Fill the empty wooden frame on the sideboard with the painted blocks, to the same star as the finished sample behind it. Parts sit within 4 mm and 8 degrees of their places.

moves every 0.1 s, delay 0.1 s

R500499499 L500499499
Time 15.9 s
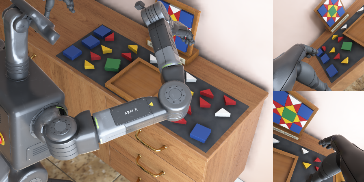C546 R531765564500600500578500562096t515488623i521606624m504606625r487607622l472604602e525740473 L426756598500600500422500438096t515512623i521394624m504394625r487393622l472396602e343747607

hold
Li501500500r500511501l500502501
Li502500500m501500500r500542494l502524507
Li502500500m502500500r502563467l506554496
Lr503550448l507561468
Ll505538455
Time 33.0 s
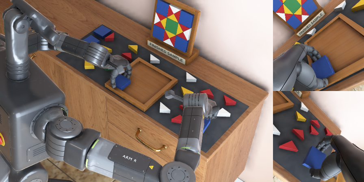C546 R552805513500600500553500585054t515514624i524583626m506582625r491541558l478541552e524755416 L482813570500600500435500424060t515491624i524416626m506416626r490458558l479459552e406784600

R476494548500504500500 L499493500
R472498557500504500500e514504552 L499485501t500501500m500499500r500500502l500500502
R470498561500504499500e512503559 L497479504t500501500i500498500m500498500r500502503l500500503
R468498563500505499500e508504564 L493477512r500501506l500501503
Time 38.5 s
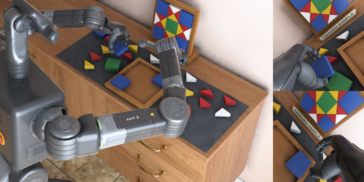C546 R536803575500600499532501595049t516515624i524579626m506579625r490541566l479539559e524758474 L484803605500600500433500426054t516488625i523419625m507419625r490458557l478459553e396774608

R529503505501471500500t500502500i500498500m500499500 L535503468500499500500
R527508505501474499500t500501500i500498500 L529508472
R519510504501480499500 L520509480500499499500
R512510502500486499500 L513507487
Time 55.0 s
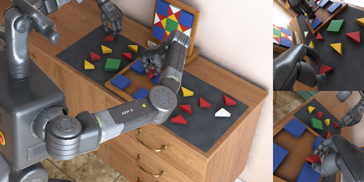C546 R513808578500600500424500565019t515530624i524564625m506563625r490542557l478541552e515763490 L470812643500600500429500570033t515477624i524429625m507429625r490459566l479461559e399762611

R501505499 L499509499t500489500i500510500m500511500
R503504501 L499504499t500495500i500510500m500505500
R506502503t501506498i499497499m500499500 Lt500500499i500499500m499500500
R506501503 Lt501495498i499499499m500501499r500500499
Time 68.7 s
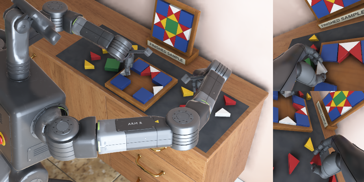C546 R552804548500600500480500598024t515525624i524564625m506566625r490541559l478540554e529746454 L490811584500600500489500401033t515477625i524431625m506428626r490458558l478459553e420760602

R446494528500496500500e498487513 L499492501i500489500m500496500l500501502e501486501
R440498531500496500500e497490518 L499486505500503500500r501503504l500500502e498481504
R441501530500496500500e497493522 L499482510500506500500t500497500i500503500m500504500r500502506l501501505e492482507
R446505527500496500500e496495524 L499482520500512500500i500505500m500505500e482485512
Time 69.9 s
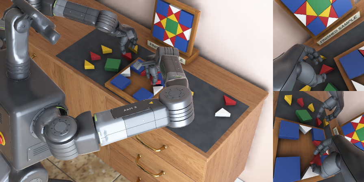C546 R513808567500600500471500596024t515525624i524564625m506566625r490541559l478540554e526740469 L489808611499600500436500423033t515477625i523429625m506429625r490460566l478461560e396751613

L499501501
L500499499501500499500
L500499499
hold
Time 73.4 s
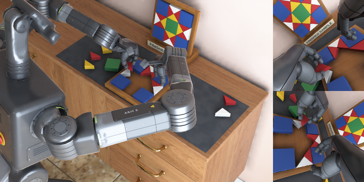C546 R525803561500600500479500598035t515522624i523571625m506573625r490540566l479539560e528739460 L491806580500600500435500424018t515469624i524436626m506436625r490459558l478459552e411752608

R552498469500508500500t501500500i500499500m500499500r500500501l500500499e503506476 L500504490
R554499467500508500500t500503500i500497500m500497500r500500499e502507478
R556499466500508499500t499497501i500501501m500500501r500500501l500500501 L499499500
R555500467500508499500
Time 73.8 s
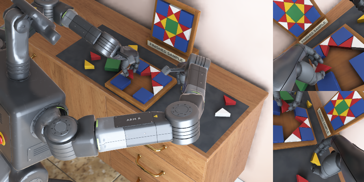C546 R548803548500600500490500600030t515525624i523569625m506571625r490540565l479539559e530742450 L491807576500600500435500424018t515469624i524436626m506436625r490458558l478459552e413752607

R552500469500508500500t500498500m500501500r500500501
R550501471500507500500
R541506475499506500500e500507503
R531510481499505500500
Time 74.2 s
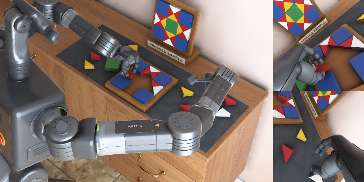C546 R570804536500600501501499600033t515523624i523571626m506571625r490540566l478539559e530746448 L491808576500600500435500424018t515469624i524436626m506436625r490458558l478459552e413752607

R520509488500503499500
R512508492500502499500
R505504496
hold
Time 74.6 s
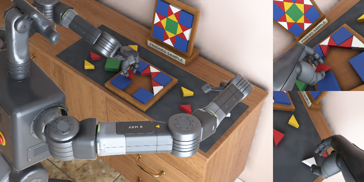C546 R578808531500600500506500600033t515523624i523571626m506571625r490540566l478539559e530749449 L491808576500600500435500424018t515469624i524436626m506436625r490458558l478459552e413752607

hold
hold
hold
hold
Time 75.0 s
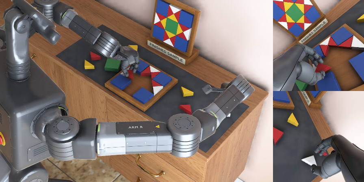C546 R579809531500600500506500600033t515523624i523571626m506571625r490540566l478539559e530749449 L491808576500600500435500424018t515469624i524436626m506436625r490458558l478459552e413752607

R498498502 L498499501
hold
hold
hold
R498502499
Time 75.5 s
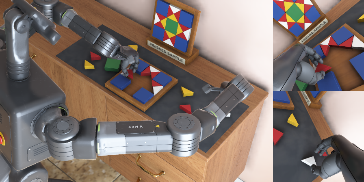C546 R578808532500600500506500600033t515523624i523571626m506571625r490540566l478539559e530749450 L491808577500600500435500424018t515469624i524436626m506436625r490458558l478459552e412752607

R498506499
R499511499 L499500499
R499514500t500502501i500496500m500497500 L499502499
R499513500t500508501i500490500m500491500 L499505500
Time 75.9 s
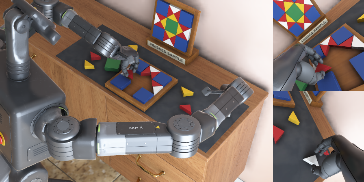C546 R578813531500600500506500600032t515523624i523570626m506571625r490540566l478539559e530751450 L491808576500600500435500424018t515469624i524436626m506436625r490458558l478459552e412753607

R499509500t500511500i500493500m500488500 L498506501
R499503500t500507500i500493500m500494500 L495505502
Rt500503499i500497499m500499499 L493503502
Rt500507497i500495498m500499498r500500499l501500499 L493501502e496498502
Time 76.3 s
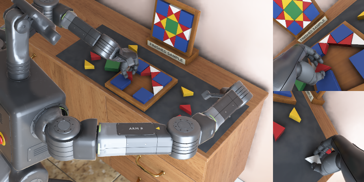C546 R578816531500600500506500600019t515529625i524562626m506563626r490540566l478539559e530753450 L490811577500600500435500424018t515469624i524436626m506436625r490458558l478459552e411754607

Rt501509497m500497498r500500497l501500497 L495500502t500495499
Rt501506498i499497499m500498499 L497500501500499500500t500499500i500501500m500501500
R499497499r500500497l500500497 Lt500501500i500499500m500499500
R499492499r500500497 Lt500501500i500498500m500498500
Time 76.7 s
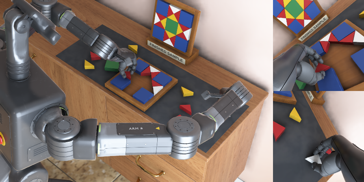C546 R578816531500600500506500600018t515530624i524562625m506563625r490540563l479539556e530753450 L489811577500600500435500424019t515470624i524436626m506435625r490458558l478459552e410753608

R498486500l500501498 Lt500502500i500498500m500498500
R496479501 Lt500503500i500498500m500497500
R493474502500501500500r500501499e500484496 L499499500t500505500i500497500m500496500
R486475505500502500500e500482493 L499497500t500506500m500496500
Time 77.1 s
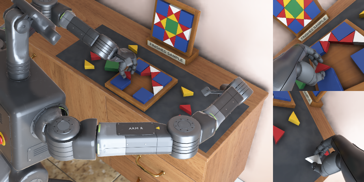C546 R577809532500600500506500600018t515530624i524562626m506563625r490540561l479540555e530749448 L489811577500600500435500424024t515471624i524433626m506432625r490458558l478459552e410753608

R478479508500502500500e499483490 L498493501500501499500t500505500
R468488510500503500500 L495486504500503499500t500502500m500501500r500501502l500501502
R460493514500504500500 L490481509500507500500t500503500i500497499m500499500r500503503l500501504
R449497518500505500500 L481482517500513500500t500508500i500492499m500493500r500501506l500501503
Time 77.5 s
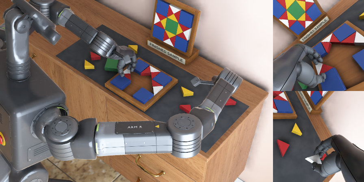C546 R565803536500600500511500599018t515530624i524562626m506563625r490541560l479540554e530742443 L487806579500600500431500427031t515476624i524431625m506430625r490459559l478460554e407751609

R441498521500506500500t501507499i499495499m500497499r499501499l500500499e498479500 L473486526500520500500i500492500m500492500
R436499523500506500500l500501499e497474507 L464492534500526500500l500500502
R435498523500506501500t501508499r500501498l500501499 L460497538500530500500r500500502
R435499523500507501500t501508498r500501498l500501499 L458501539499531500500r500500502
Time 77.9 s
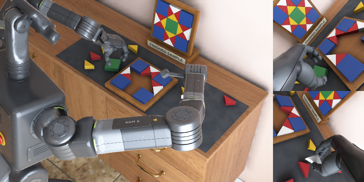C546 R540803544500600500519500598018t515530625i524562626m506563625r490542559l478541553e529732445 L473803592499600500411500455046t515483624i524423625m506423625r490459564l478460557e380748615

R436499523500507501500 L459502538499531500500l501500502
R437499522500507500500 L463506535500529499500
R439499521500507500500 L469510530500525499500
R443500520501506501500e494496537 L477511523500518499500l500501501e476499494
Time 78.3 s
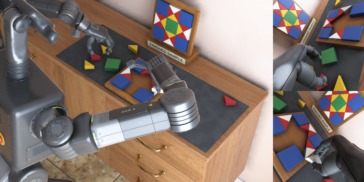C546 R513803553501600499528500596018t515530624i524562626m506563625r490542558l478541553e526727458 L457806606500600499400500495046t515484624i524423625m506422625r490459566l479460559e356749612

R450501518501505501500 L486509514501512500500
R459504514500504500500 L493505506501506500500
R467508510500504500500
R478509506t501506498
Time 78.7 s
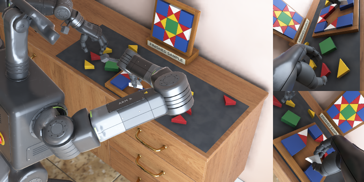C546 R495805559500600500534500594018t515530624i524562626m506563625r490542558l478541553e523728471 L453809610501600500400501505046t515484624i524423625m506422625r490459566l479461559e352748610

R487507503t501505499i499496499m500498500
R494504501500501500500r500500501l501499501
hold
Rm500498499r500499501
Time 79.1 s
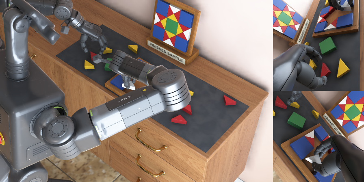C546 R491807560500600500536500593018t515529624i523562626m506563626r490542559l479541553e523730475 L453809610501600500400501505046t515484624i524423625m506422625r490459566l479461559e352748610

hold
hold
hold
R500499498 L500498498
R501500497 L500498497
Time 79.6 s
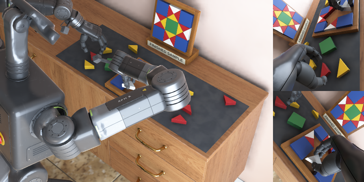C546 R491807560500600500536500593018t515529625i523562626m506563625r490541559l479540554e523730475 L453809610500600500400500505046t515484624i524423625m506422625r490459566l479461559e352748610

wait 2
L500499499
hold
L500500499
R500499500500499500500 L500503499
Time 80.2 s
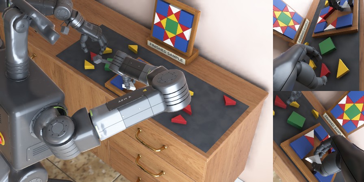C546 R492808560500600500536500593018t515529625i523562626m506563625r490541559l479540554e523730474 L454809609501600500400501505046t515484624i524423625m506422625r490459566l479461559e352748611

R500499500500498500500 L500508500
R500502500 L500513500
R501505500501499500500 L500515500t500496500i500504500m500504500
R500509500 L500513499t500491500i500510500m500509500
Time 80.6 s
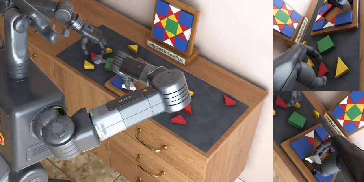C546 R492809560500600500534500594018t515529625i523562626m506563625r490541559l479540554e523731474 L454814610500600500400500505045t515483624i524424625m506423625r490459566l479461559e353750611

R500510499500500500500e500504503 L500508499t500489500i500512500m500512500
R499508498500502500500 L500503499t500490500i500511500m500511500
R499504497500506500500 Lt500492500i500506500m500505500
R497502494500515500500 Lt500499499i499501499m500500499
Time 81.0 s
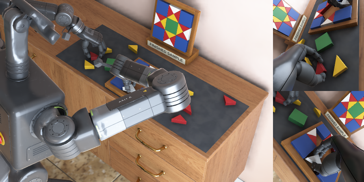C546 R492813560500600500537500593018t515529625i523562626m506563625r490541559l479540554e523733476 L454816610501600500400501505025t515475625i524436626m506434626r490459566l479461559e354750611

R497500492500522500500 Lt501495498i499501499m500502498r500500498l501499498
R497500492500521500500 Lr500500497
R497500494500516500500 Lt501493499i499504499m500505499l501500497
R498500496500509500500e496499508 Lt500494499r500500497l500500498
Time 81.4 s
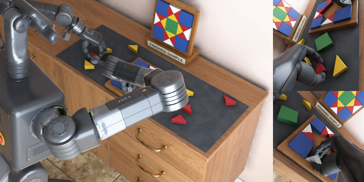C546 R491813558500600500562500579018t515529625i523562626m506563625r490541559l479540554e522735480 L454816610500600500400501505025t515474624i524435625m506433625r490459563l479461557e354751611

Rt500504499i500497499m500499499 L500496498r500500497l500500498
Rt500501500i500499500m500499500 L500491498l500500498
R500500499t500499500i500501500m500501500 L500485499r500500497l500499498
Rt500498500i500502500m500502500 L500478499
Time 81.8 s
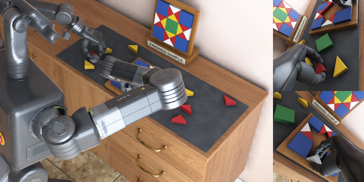C546 R491813557500600500564500577020t515529625i524563626m506564625r490541559l479540554e521735480 L454813610501600500400501505024t515474624i524436625m506434625r490460560l479460554e353750611

Rt500498500i500502500m500502500 L501474498
Rt500497500i500503500m500503500 L503475496500500501500r499499499l500499498
Rt500495500i499506500m500504500r500500502l500500501 L509480492500501501500
R500496499t500495500i500505500r500498503l500499503 L520488484500502500500
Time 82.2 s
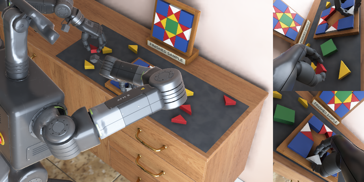C546 R490813557500600500564500577026t515526625i524567626m506567625r490541559l479540554e521735480 L455804609500600500400500506024t515474624i524436625m506434625r490459558l478459552e354748611

R500491499i500502500r500498503l501498503 L532494477500502500500t499494499i500502500r500499499
R502484498t501500500r500499503l501498503 L542498469500503500500e547497508
R507479496t500499500i500502499m500502500l500500502 L550499463500504500500e556496506
R516479492t500500499r500500502l500500502 L552499461500504500500e560498502
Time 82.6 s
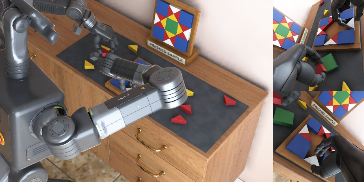C546 R492808557500600500564500577031t515523625i524569626m506569625r490540563l479538558e521732478 L472803598500600500401500510024t514474624i524436626m506434625r490458557l478459552e372747614

R527481488500501500500t500499500i500502500r500500502 L551501461500503500500e560501497
R540490482t500501500l500500501 L546506465501503499500e553504494
R550495479500501500500t500500501r500501501 L538508471501503499500e544505492
R557499476500501500500 L526509479
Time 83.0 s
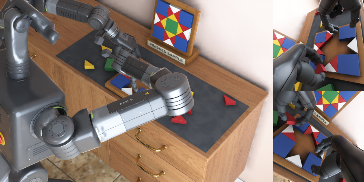C546 R508803551500600499565501576033t515523624i524571626m506571625r490540565l478539559e526729465 L492806584499600500401499515024t514474624i524436626m506434625r490458557l478459552e395748613

R560498475501502500500e507502456 L515506488500501499500
R560500474e504503461 L506503495
R556501476500501499500e502504469 L501500498
R549507479500501499500t500500499
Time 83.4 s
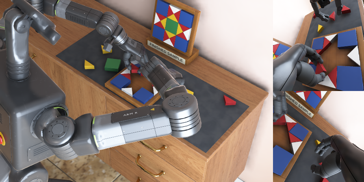C546 R533804541500600500566500575033t515523625i524571626m506571625r490540566l478539559e528730448 L497808581500600500401500516024t514474624i524436626m506434625r490458557l478459552e400749612

R539511484500501500500
R527511489500501500500
R515507494
R505503497
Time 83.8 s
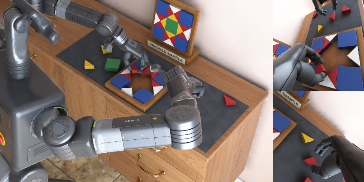C546 R546808537500600500567500574033t515523624i524571626m506571625r490540566l478539559e529734443 L497808581500600500401500516024t514474624i524436626m506434625r490458557l478459552e400749612

hold
Lt501494499i499503499
hold
hold
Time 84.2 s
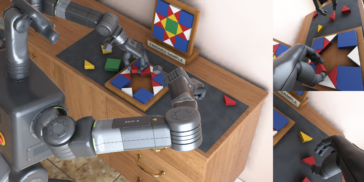C546 R546808537500600500567500574033t515523624i524571626m506571625r490540566l478539559e529734443 L497808581500600500401500516024t514474624i524436625m506434625r490458557l478459552e399749612

hold
L499499500
R498498501
L499499501
hold
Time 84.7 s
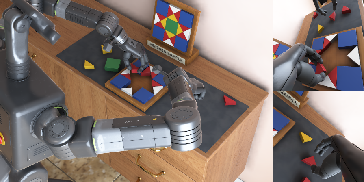C546 R546808537500600500567500574033t515523624i524571626m506571625r490540566l478539559e529734443 L497808581500600500401500516024t514474624i524436625m506434625r490458557l478459552e399749612

hold
R500503499 L498499498500499500500
R500507499 L498499498500498500500
R499512499500501500500 L498500498500498500500
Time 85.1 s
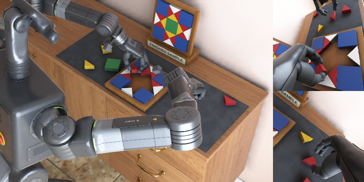C546 R546810537500600500567500574033t515523624i524571626m506571625r490540566l478539559e529735443 L496808581500600500401500514024t514474624i524436625m506434625r490458557l478459552e399749612

R499515499t500502500i500496500m500497500 L498502499500498500500
R499514499t500507500i500490500m500492500 L498504499
R499509499t500511500i500489500m500489500e501504504 L499505500
R499504500i500493500m500495500e500499503 L498504503
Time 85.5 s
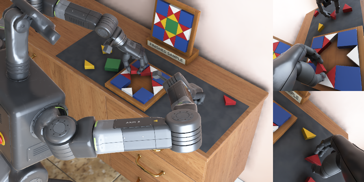C546 R546816537500600500568500574020t515528624i524563626m506564626r490540566l478539559e529738445 L496809581500600500401500513024t514474624i524436625m506434625r490458557l478459552e399750612

Rt500499500i500498499 L497503506
Rt500503499i499497499m500499499 L498501506
Rt501506498i499495498m500497498r500500497l501501498 L498503504t501495499i500501500m500503499
Ri499496499 Lt500498500m500501500
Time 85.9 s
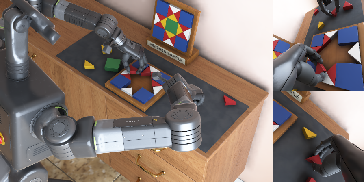C546 R546816537500600500568500574018t515529624i524561626m506563625r490540565l479539559e529737445 L495811583500600500401500513024t515474624i524436625m506434625r490458557l478459552e398750612

R500497499t501507498i499495499m500496499r500500497l501501497 L499500500500499500500t500501500i500499500m500499500
R500492499r500500497 Lt499502500i500499500m500498500
R499486500l500500498 L499500500t499502500i500498500m500498500
R496479502m500497499r500500497l500500498 Lt500503500i500497500m500497500
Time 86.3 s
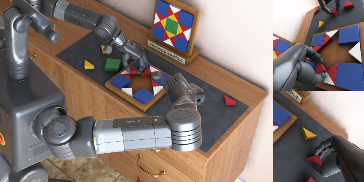C546 R546814537500600500567500574018t515529624i524561626m506562625r490540561l479540556e529736444 L495811583500600500401500512027t515475624i524435626m505432625r490458557l478459552e398750612

R493475504 L499499500t500507500i499492500m500493500r500500501l500500501
R485475510r500501498l500501498 L499497500t500510500i499489500m501491500r500500502l501502503
R475480517500499500500e498487517 L499493500t500510500i500492500m501491500r500503504l501503503
R465487524 L499486504500498500500t500503500i500497500m501497500r500501506l501502503
